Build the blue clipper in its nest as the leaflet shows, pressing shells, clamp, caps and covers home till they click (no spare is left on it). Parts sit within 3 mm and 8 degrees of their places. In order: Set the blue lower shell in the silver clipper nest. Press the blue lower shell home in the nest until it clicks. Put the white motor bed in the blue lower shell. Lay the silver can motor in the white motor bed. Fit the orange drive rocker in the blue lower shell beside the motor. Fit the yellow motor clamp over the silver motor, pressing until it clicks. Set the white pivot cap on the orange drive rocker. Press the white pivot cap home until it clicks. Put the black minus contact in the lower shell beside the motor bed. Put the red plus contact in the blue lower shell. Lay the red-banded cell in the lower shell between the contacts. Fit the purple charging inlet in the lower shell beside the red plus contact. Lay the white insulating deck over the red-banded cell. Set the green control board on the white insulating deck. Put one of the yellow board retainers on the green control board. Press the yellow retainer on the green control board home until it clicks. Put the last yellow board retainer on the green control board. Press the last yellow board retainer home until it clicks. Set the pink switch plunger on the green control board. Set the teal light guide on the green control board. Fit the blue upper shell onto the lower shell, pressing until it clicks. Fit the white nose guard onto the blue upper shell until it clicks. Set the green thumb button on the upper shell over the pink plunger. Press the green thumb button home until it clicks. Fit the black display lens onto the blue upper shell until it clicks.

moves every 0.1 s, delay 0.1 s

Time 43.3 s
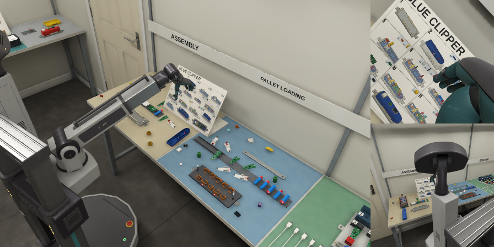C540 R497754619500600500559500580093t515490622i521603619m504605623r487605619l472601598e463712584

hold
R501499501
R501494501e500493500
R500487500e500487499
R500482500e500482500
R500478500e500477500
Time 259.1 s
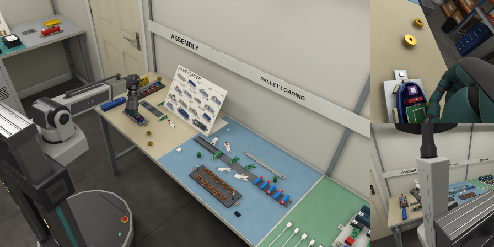C540 R424802624501600501495501400000t517542601i520551601m507533581r492530573l483531565e408746632

R500499499t503512493i502490493
R501494500499499501500t502504498i501499498m500501502r499500501l500501502
R504488505500497500500t500492501i498510502m500503505r499502504l500501505
R510487516500492499500t500488502i498517504m499503508r499502506l499501505
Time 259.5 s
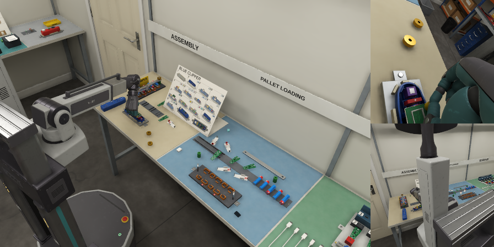C540 R424800624500600500496500400000t517542602i521552601m507533579r492529572l483531563e408744633

R517490528500487498500t500487503l500500502
R526494540500481498500r500501503l500500502
R531496548501477497500t500496501i499502501m500501502l500501504
R533499552501475496500t500499500i499500500r500500501
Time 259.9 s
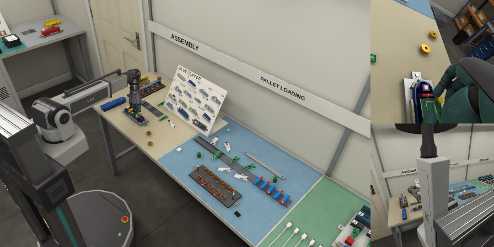C540 R432796638502600501518500402008t517529605i519567605m506536586r491531577l483531567e410741646

R533500552501475496500
R534500553502475495500
R534500553503475495500t500501500
R535501552504475495500l500501501
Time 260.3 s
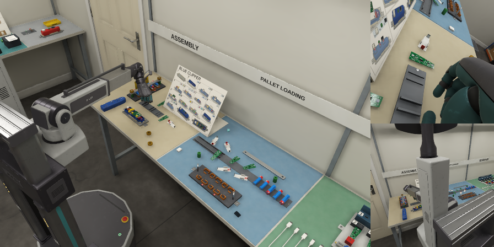C540 R445796661507600504552500414008t517529604i518567605m506536587r491531579l482532570e413742661

R535502549504476495500
R533504546504477496500
R528506539504481497500
R520508527503486498500
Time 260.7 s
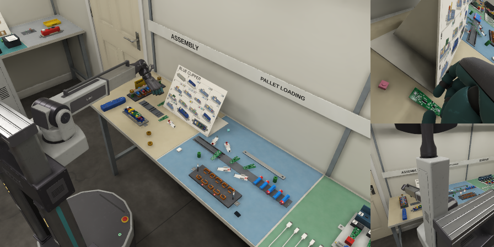C540 R458797682509599511577500436007t517529604i518567605m506536587r491531579l482532570e419744671

R512508515502492499500
R505505506502496499500
hold
hold
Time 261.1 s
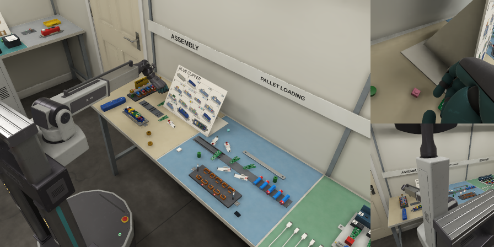C540 R462800688510598514583500445007t517529604i518567605m506536587r491531579l482532570e420746672

hold
R505505499500501500500
R509511499
R517515499500501500500
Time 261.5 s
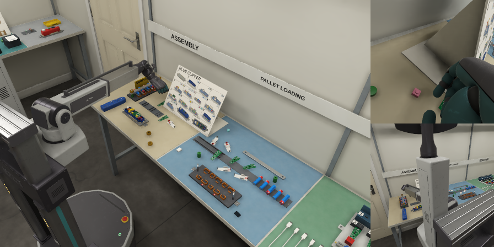C540 R463801688510598515583500444007t517529604i518567605m506536587r491531579l482532570e422748672

R523516499500501500500
R523516499500501500500
R519516499500501500500
R510514500
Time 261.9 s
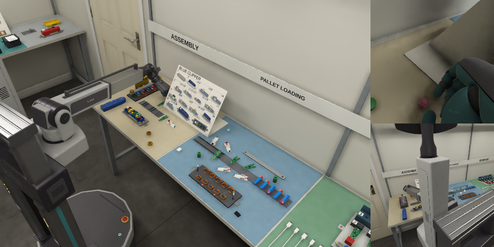C540 R472808688510598514582500443007t517529604i518567605m506536587r491531579l482532570e430754673

R504512500t501501500
R501507500t501500499i500501500
Rt500501499i500500499m500499498r500499497l500500499
Ri500501500m500500499r500500499l500500501
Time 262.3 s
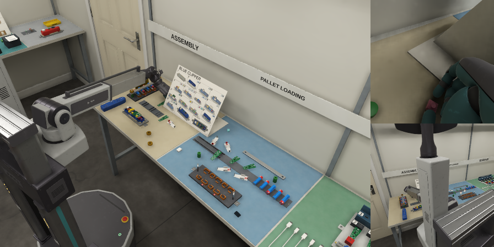C540 R473812688510598514582500443007t517530603i518568604m506536586r491531578l482532569e430757673

Rt500499500i500501500m500500501l500500501
Rt500501500i500501500m500500499r500500498l501500500
Rm500499497r500499496l501500498
Rt500501500l501500497
Ri500499500m500499497r500499496
Rm500499498l501500499
Rm500499498
hold
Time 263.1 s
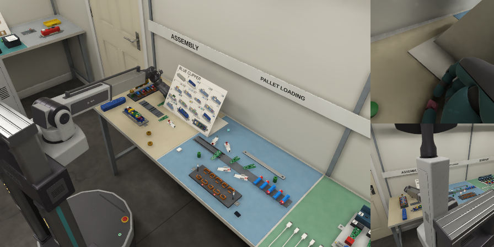C540 R473812688510598514582500443005t517531604i518568605m506534581r492531574l483532566e430757673

Rr500500498
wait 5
Ri500501500m500502505r500501504l500501505
Rt500503500i500498500
hold
Rm500501502l500500502
Ri500497500
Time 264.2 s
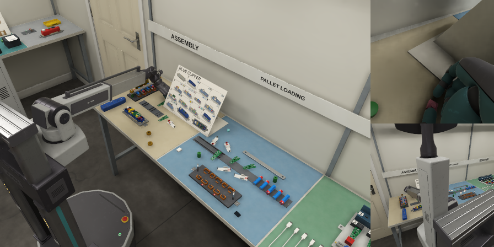C540 R473812688510598514582500443003t518534604i518566605m506536586r491532579l482532570e430757673

Rt500498500i500501500m500500499r500499499l500500499
Rt500499500i500501500m500499498r500499497l501500498
Ri500499500m500500501r500500499l500500501
Ri500499500m500500501r500500499l500500501
Rm500499499r500499498l500500499
Rt500501500m500500501r500500501l500501501
Rm500501500r499500500
Rm500500499r500500499l501500500
Rm500499497r500499496l501499498
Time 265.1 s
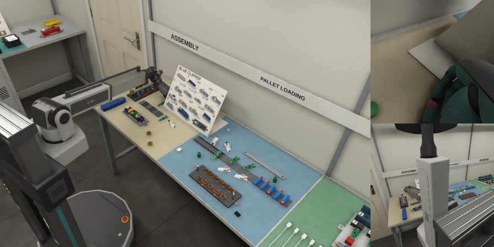C540 R473812688510598514582500443001t518534604i518565605m507535584r491531576l482532568e430757673

Rm500499496l501499497
Rm500499497r500499496
Rm500499498
Ri500499500m500501504r500501503l500501504
Ri500500499m500501504r500501503l500501503
Rm500501501r500500501l501501501
Rm500499498r500499497l501500498
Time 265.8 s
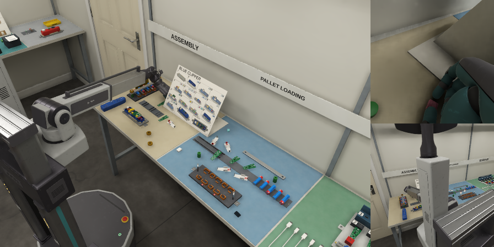C540 R473812688510598514582500443001t517534604i518565604m507535584r492530576l482532568e430757673

Rm500499497
Rm500499497r500500497
Rl501500499
Rr500500498
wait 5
Ri500502501m499502505r499501504l500501505
Rt500504501i500498501
hold
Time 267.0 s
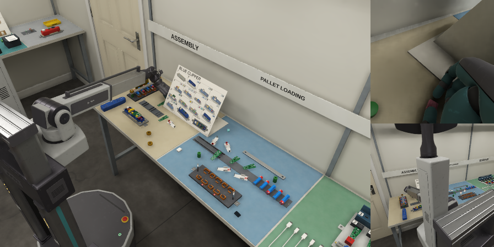C540 R473812688510598514582500443001t517535604i518566604m506536585r491531577l482532569e430757673

Rt500503500r500500501
Ri500497499
Ri500497499
Rt500501500i500496499
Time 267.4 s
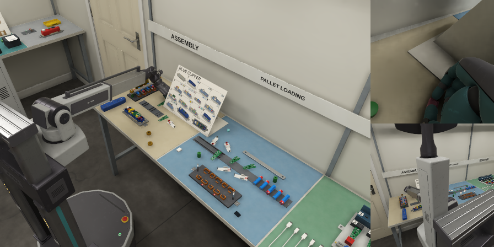C540 R473812688510598514582500443000t517537604i518563604m506536586r491531579l482532570e430757673

Rt500498499i500500499r500500499
Ri500501500m500499498r500499497l501500498
Rt500500499i500499500m501499497r500499496l501499497
Rm501498496r500499496
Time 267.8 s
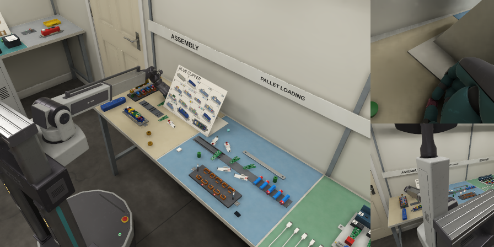C540 R473812688510598514582500443000t517536603i519562604m506536585r491531577l482532569e430757673

Rr500499496l501500498
Rm500501503r500501502l500501503
R500498499m499501502r500500501l500501502
R500490499m499500500r500500499l501500501
R500480499i500499500l501500498
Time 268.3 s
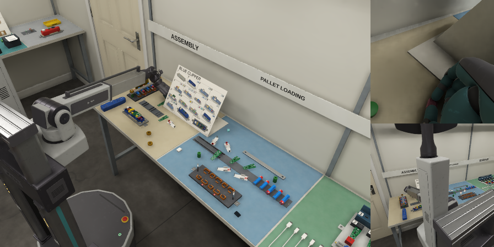C540 R473811688510598514582500443000t517537603i519560604m506536585r491531577l482532569e430756673

R497465498500502500500t500501500m500499497r500499497
R492455496500503500500t500500501i500499500m500501503r500501502l500501503
R492469496t500504501i500496499
R497489498500501500500i501496499
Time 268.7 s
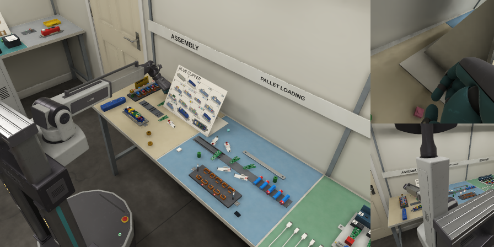C540 R471796687511598514581500441000t517537604i519559604m506535584r492531576l482532568e428743672

Ri501496499
Rt500502500i501496499
hold
R501501500499499501500t500495500i499505501
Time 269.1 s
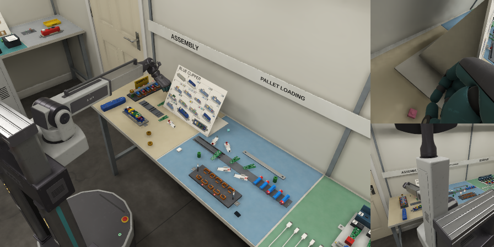C540 R471795686511598514580500440000t517541604i520555603m506536586r492532578l482532570e428743672

R502507500497497502500t500492501i498509502
R503512500495495504500t500489500i498511502
R503515500494493505500
R503516499493493505500
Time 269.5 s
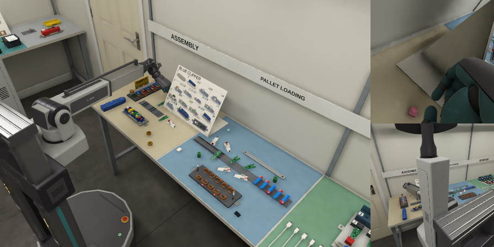C540 R471799686506599509583500445002t517532604i518563605m506536587r492532578l482532570e430746674

R503515499493493504500
R502513500494495504500
R501507500497497503500
hold
